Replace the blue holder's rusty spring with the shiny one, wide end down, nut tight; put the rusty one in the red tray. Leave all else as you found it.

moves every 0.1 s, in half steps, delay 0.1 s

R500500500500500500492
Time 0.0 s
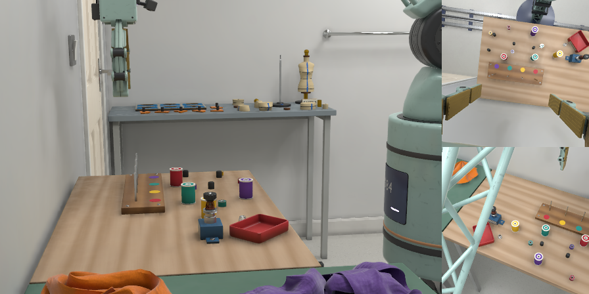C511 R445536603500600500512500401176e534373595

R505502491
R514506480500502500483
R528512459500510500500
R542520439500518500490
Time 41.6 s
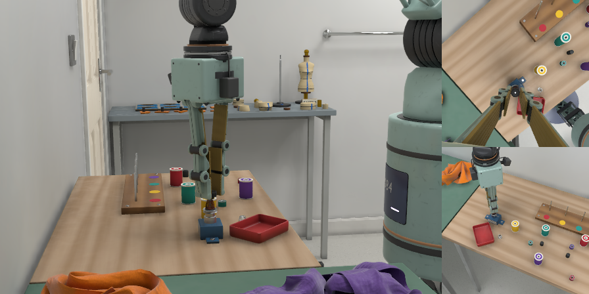C511 R498573529500600500558500581024e536378546

R500500500500422500500
R500500500500424500500
R500500500500434500500
R500500500500450500500
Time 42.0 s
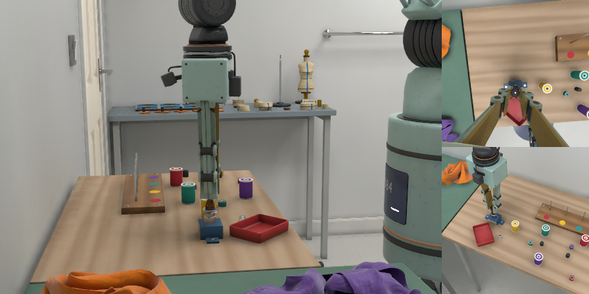C511 R498573529500600500503500600024e536378546

R500498500500472500500
R500494500500490500500
hold
hold
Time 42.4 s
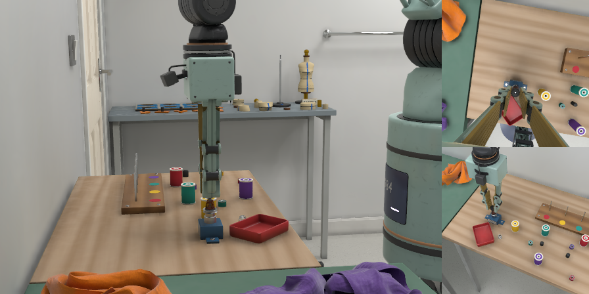C511 R498572529500600500484500599024e536378546

hold
R500488500
R498474500
R484464500
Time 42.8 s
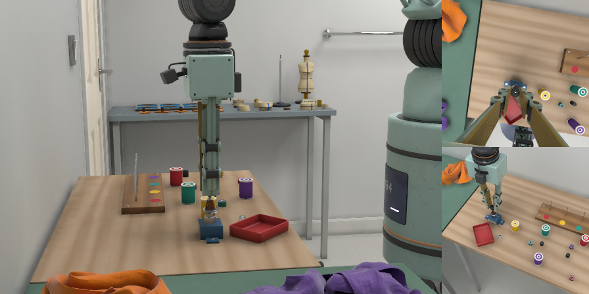C511 R498570529500600500484500599024e537377547

R463468496500502500500
R441492494500504500500
R429524491500504500500
R447564493
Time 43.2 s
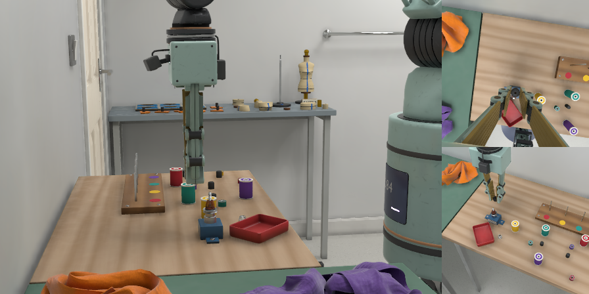C511 R488566528500600500486500599024e538375549

R478588496
R496590500
R502580502
R502556500
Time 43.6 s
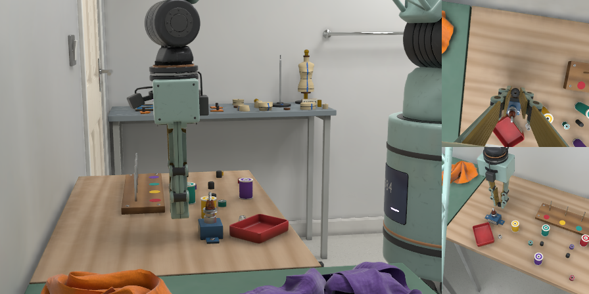C511 R483584527501600500487500599024e524388544

R502534500500502502500
R502520502
R500516500
R500508500
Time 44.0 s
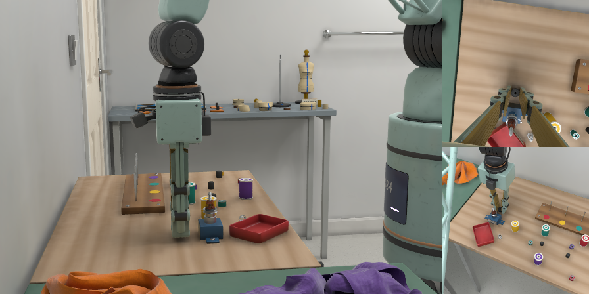C511 R483592527500600500488500599024e518395542

hold
hold
R500500500
hold
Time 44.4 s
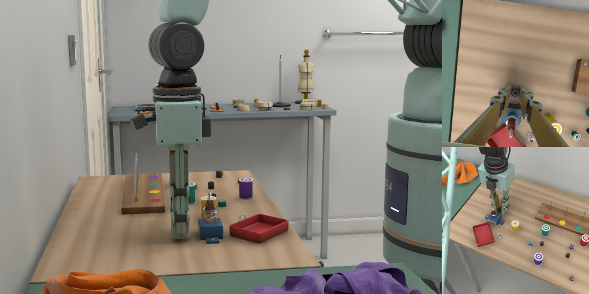C511 R483592527500600500488500599024e517395541

hold
hold
R500500500500500500511
hold
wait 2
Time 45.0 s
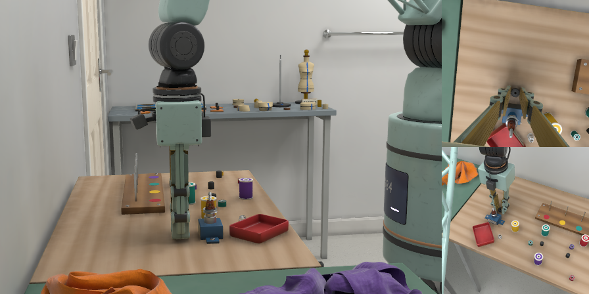C511 R483592527500600500488500599032e517395541

hold
hold
R500496500
R500484500
R502468500
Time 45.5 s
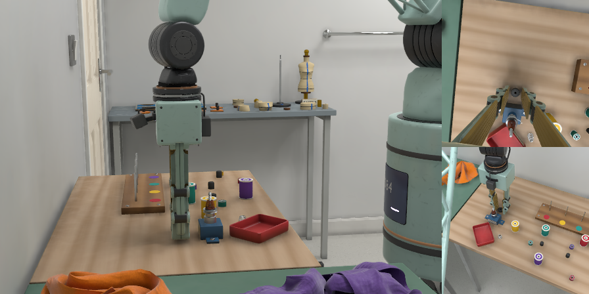C511 R483591527500600500488500599036e518395541

R502446500
R502428500
R502414500
R512418503
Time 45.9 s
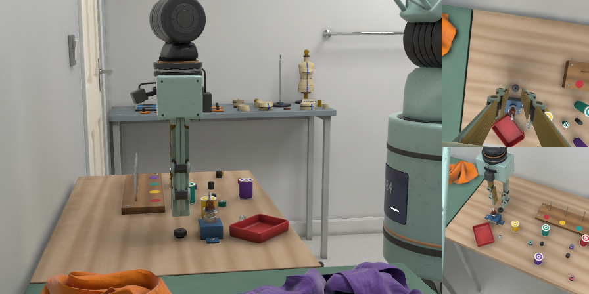C511 R484578527499600500488500599036e525386545

R541436506
R561468506
R563510506
R549542505
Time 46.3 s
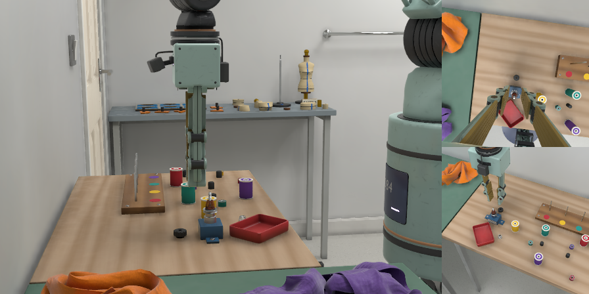C511 R493567528499600500488500599036e538375548

R524550504
R506542501
R500530500
R500520500
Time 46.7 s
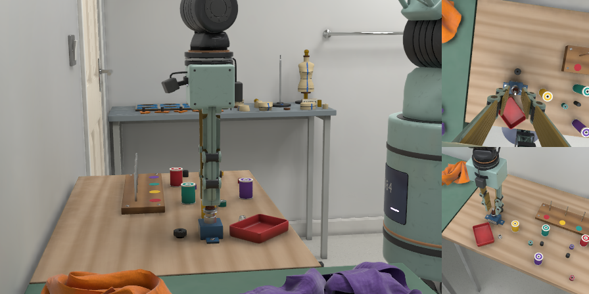C511 R498577529500600500488500599036e534380545

hold
hold
hold
R500500500500500500478
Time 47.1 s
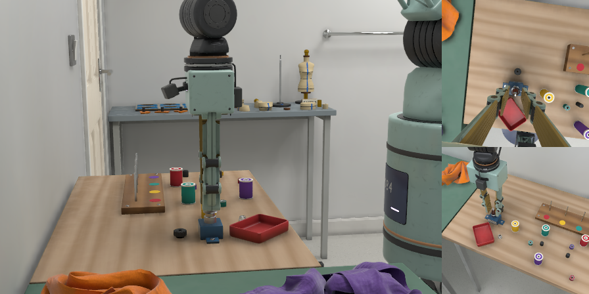C511 R498578529500600500488500599036e532382544

hold
hold
hold
hold
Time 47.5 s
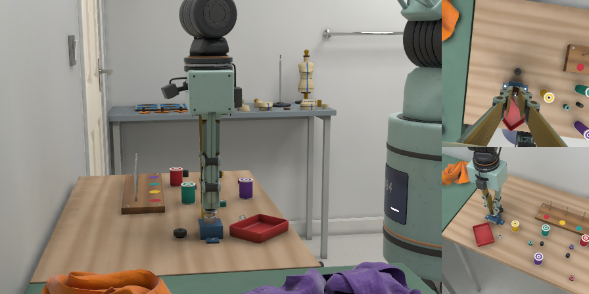C511 R498578529500600500488500599016e532382544

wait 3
R500488500
R500472500
R500454500
R506448499
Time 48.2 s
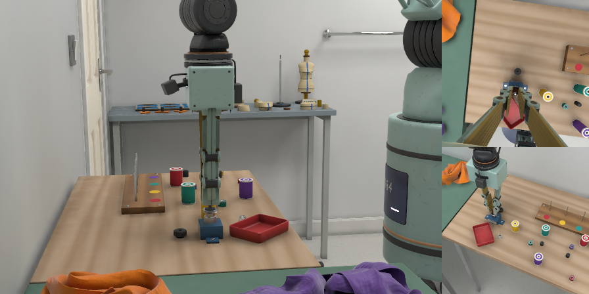C511 R498575529500600500488500599016e534379545

R532452503500502500500
R565464507500506498500
R585484509500508498500
R589508509500508500500
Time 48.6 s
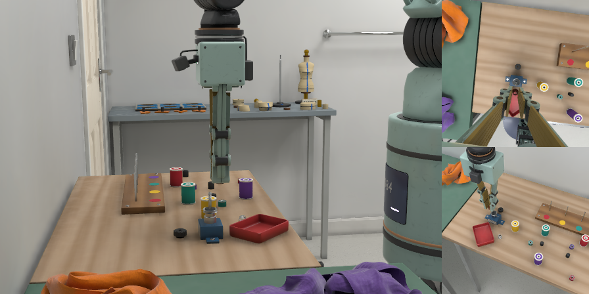C511 R505565530500600500490500599016e545371548

R575536506502508498500
R553554505502506496500
R524554502500504496500
R508538501500502498500
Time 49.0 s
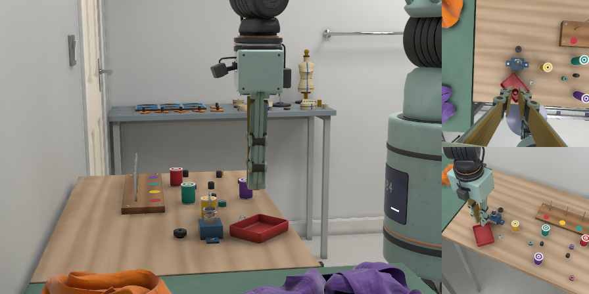C511 R521571531499600500496500600016e546372544

R502518502
hold
hold
hold
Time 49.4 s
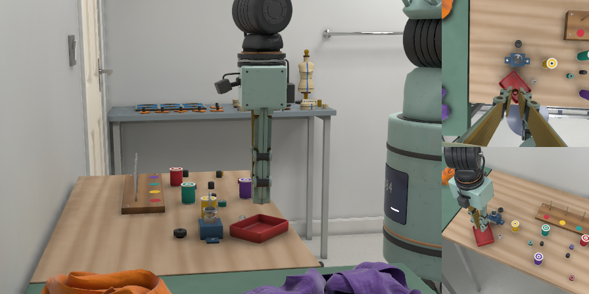C511 R522577532500600500496500600016e541376541

R500516500
R500532500
R498548500
R502554500
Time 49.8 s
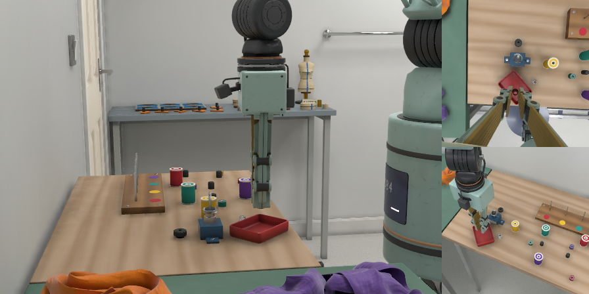C511 R522580532500600500496500600016e538379540

R500544498
R500528500
R502516502
R500514500
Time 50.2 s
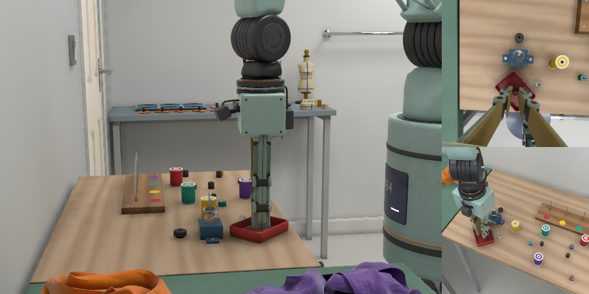C511 R522589532500600500496500600016e529387535

R500508500
hold
hold
R500500500
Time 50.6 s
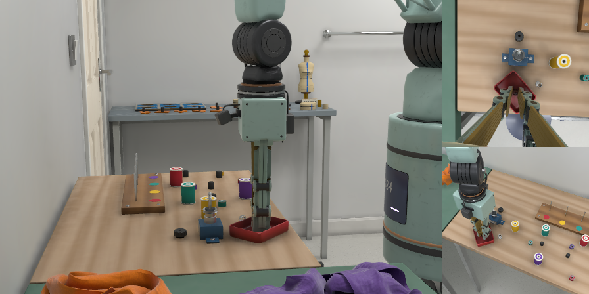C511 R522591532500600500496500600016e528389534

hold
hold
hold
R500500500500500500507
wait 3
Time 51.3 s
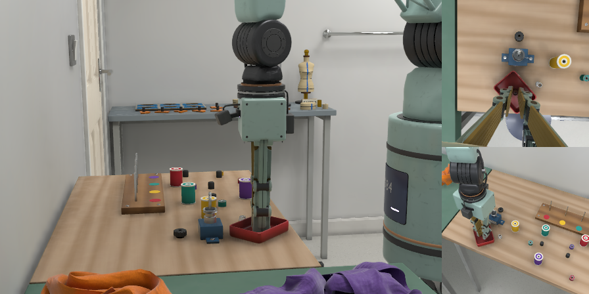C511 R522591532500600500496500600022e528389534

R500494500
R500482500
R500464500500502500500
R500444502500510500500
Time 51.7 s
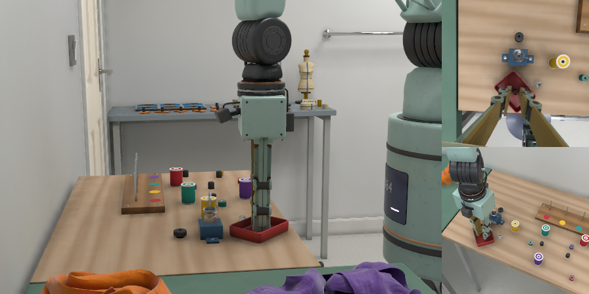C511 R522589532500600500496500600023e529387535

R497434508500518500508
R490442519500526500500
R483460532500534498500
R478478544502538498500
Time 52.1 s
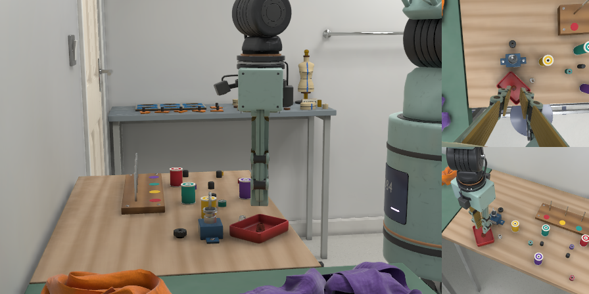C511 R521576534499600500509501600032e540376543

R475494551502538500500
R473510551500536500500
R476526545500536500500
R485542528502536500500
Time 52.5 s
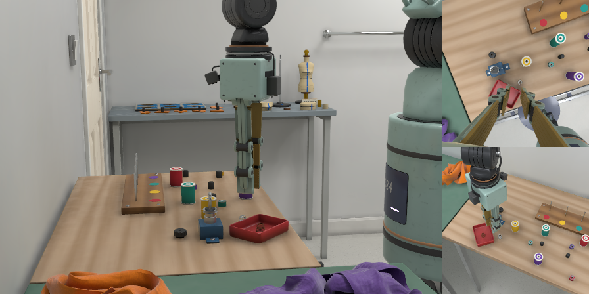C511 R516574544500600499537501593032e538374553

R495552513502532500500
R498550504502522502500
R500536502500512502500
R502516500
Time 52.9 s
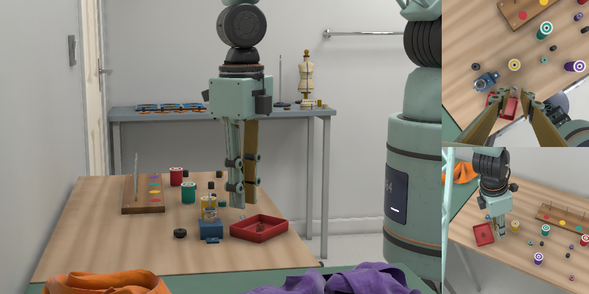C511 R514584548501600500558500582032e527383553

hold
hold
hold
R500514498
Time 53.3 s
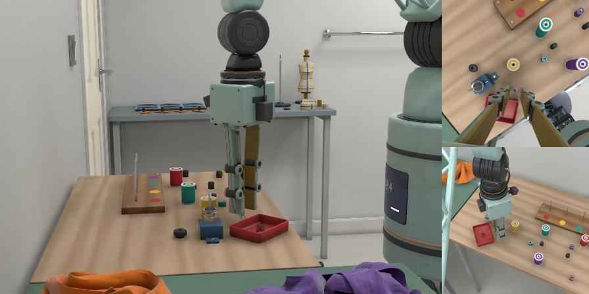C511 R514586548500600500559500581032e525384552

R500526498
R500528498
R502520498500500500500
R500512498
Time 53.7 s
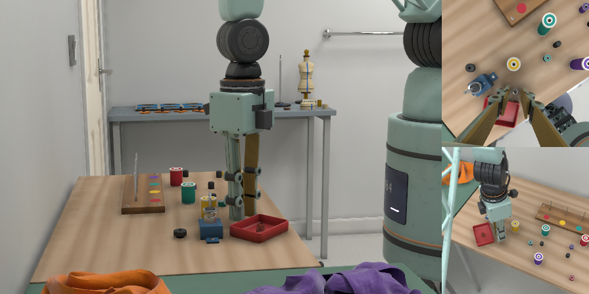C511 R514591548500600500559500581031e521388550

hold
hold
R500498500500500500482
hold
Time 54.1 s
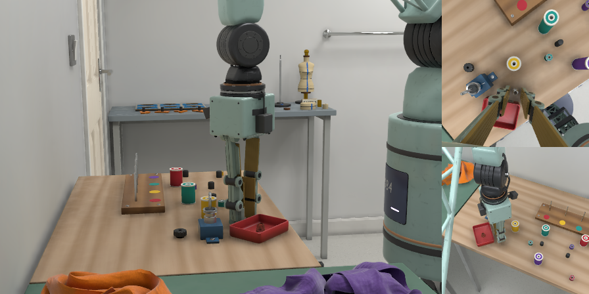C511 R514592547500600500559500581031e520390549

hold
hold
hold
hold
R500488500
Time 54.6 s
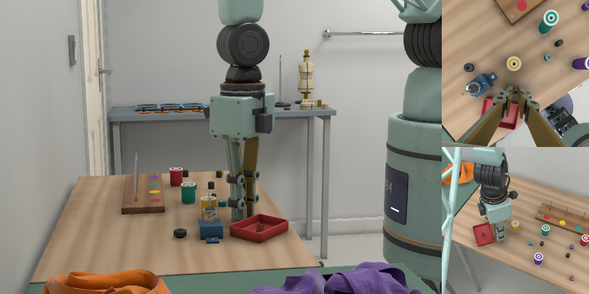C511 R514592547500600500559500581016e520390549

R500470500
R502446500500496500500
R500428500500490500500
R500420500500480500500
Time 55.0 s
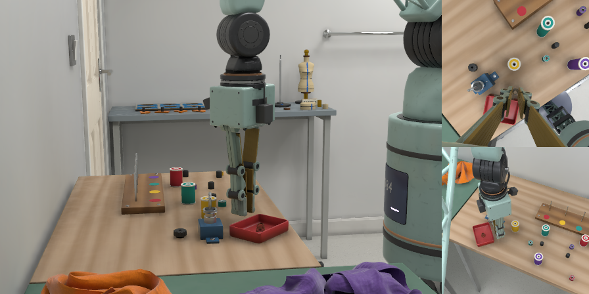C511 R514586547500600500558500581016e526384551

R496424496500472500500
R482436482500468498500
R468448467500466498500
R457470452502466498500
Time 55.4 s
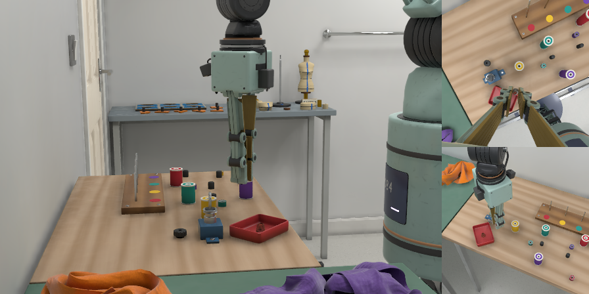C511 R513569546499600500542501591016e542371556

R450490445500468500500
R448506441500470500500
R452512447498472500500
R466518461498480500500
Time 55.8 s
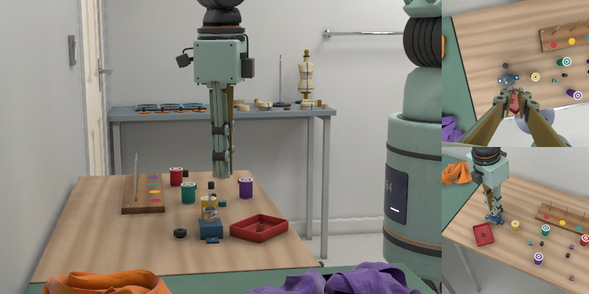C511 R503565535501600501518499598016e543371551

R482522482498490502500
R493516493
hold
hold
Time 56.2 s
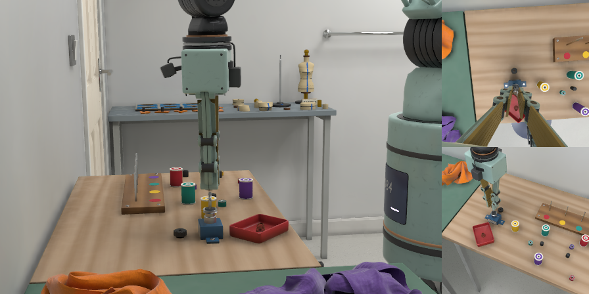C511 R498569529500600501508499600016e539375547

hold
hold
R500502500
R500506500
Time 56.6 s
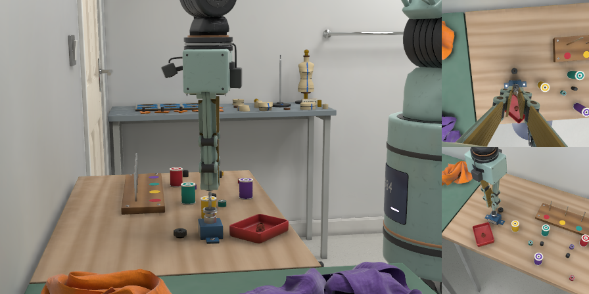C511 R498569529500600500508500600016e539375547

R500510500
R500510500
R500510500
R500512500
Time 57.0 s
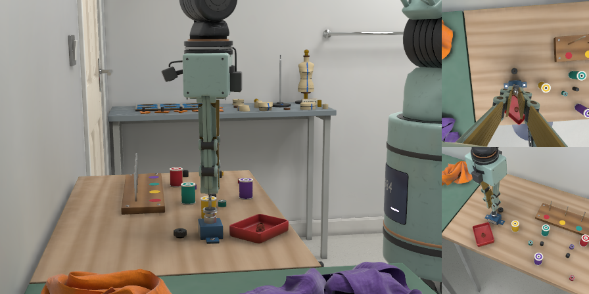C511 R498571529500600500509500600016e538376547

R500512500
R500510500
R500510500
R500512500
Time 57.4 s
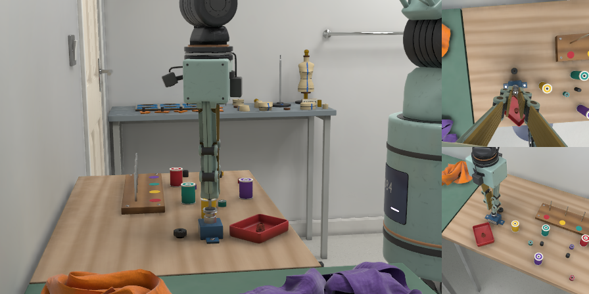C511 R498574529500600500509500600016e536378546

R500512500
R500510500
R500510500
R500512500
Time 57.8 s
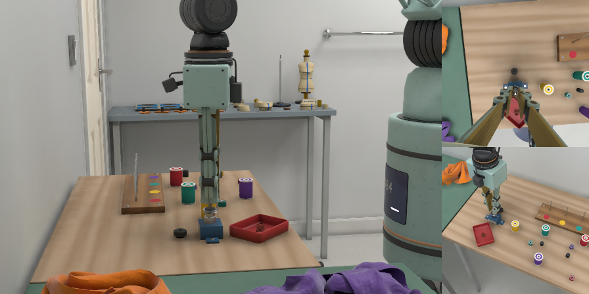C511 R498576529500600500509500600016e534380545

R500512500
R500510500
R500506500
hold
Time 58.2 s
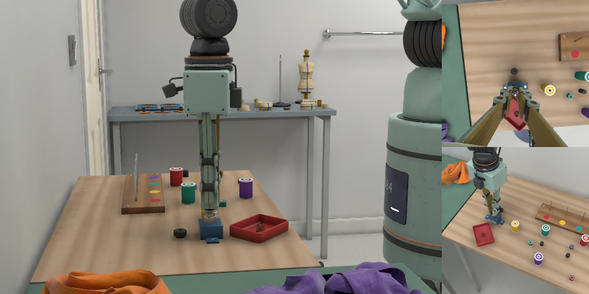C511 R498578529500600500509500600016e532381544

hold
R500500500
hold
hold
hold
R500500500500500500514
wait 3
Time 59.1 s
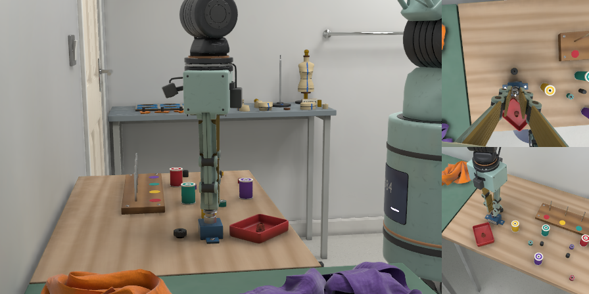C511 R498578529500600500509500600029e532382544

R500496500
R500486500
R498472500500500500508
R496450500500498500500
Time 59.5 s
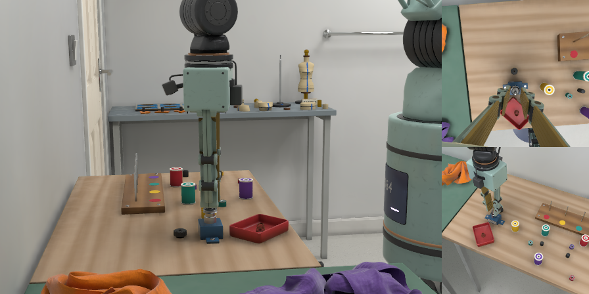C511 R498576529500600500508500600033e533381544

R484444498500492500500
R451460493500482500500
R429494491500476498500
R437536494500476498500
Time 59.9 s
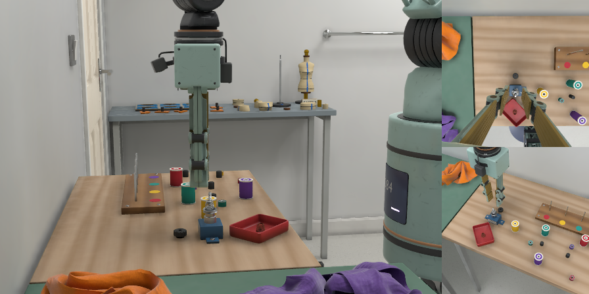C511 R491567528499600500499500600038e539375548

R459566496500480500500
R481580496
R496572498
R500554500
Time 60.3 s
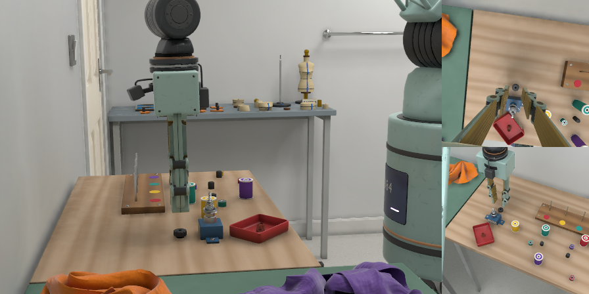C511 R483580527502600500488500599038e526386545

R500534502
R502514502
hold
hold
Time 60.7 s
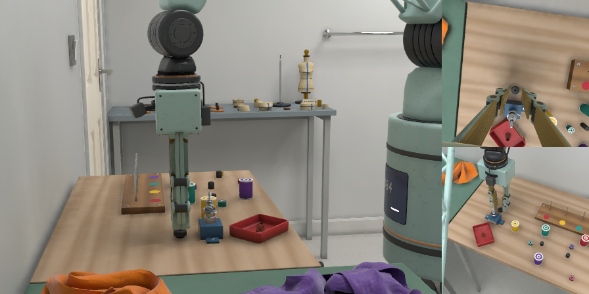C511 R483587527500600500488500599038e521391543

R500512500500498500500
R502524500
R500526498
R500520500
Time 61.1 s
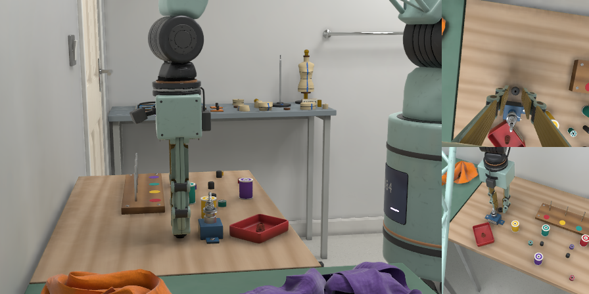C511 R484590527500600500487500599038e519393542

R500512500
hold
hold
R500500500500500500483
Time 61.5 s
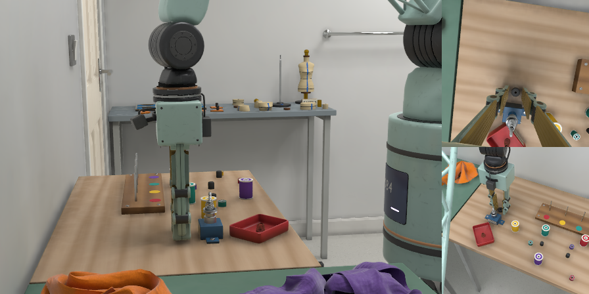C511 R484592527500600500487500599038e517395541

hold
hold
hold
hold
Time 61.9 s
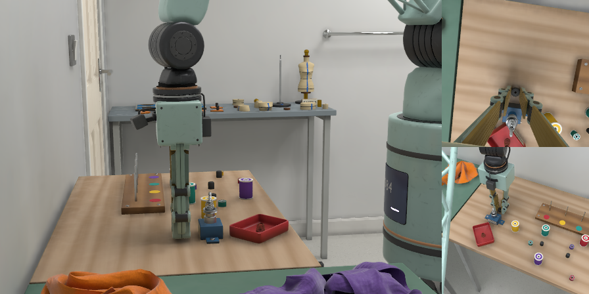C511 R484592527500600500487500599024e517395541

hold
R500500500500500500496
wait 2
R500482500
R500462500
R500434500
R502416500
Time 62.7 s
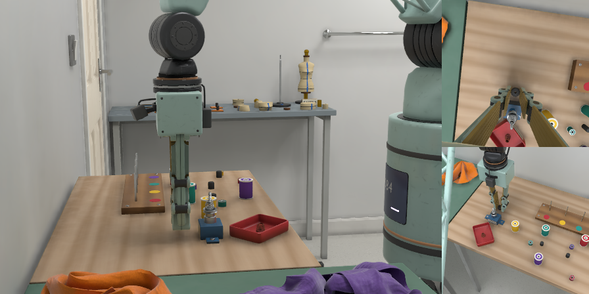C511 R484586527500600500487500599024e520392542

R510404501500498500500
R521410504
R549442507502498498500
R573480509
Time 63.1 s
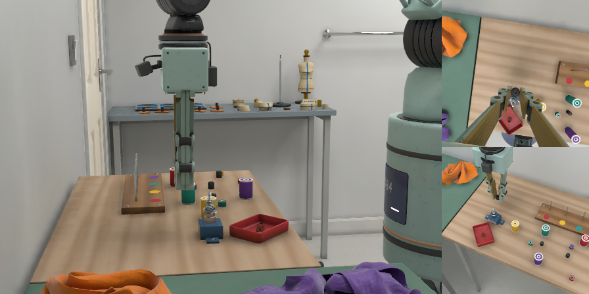C511 R487566528499600499486500599024e535378548

R559512506502498498500
R533524505
R512520501
hold
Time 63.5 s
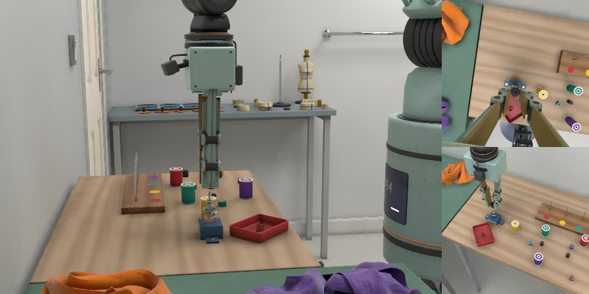C511 R498569529499600500485499599024e540374547

hold
hold
hold
R500502502
R500506502
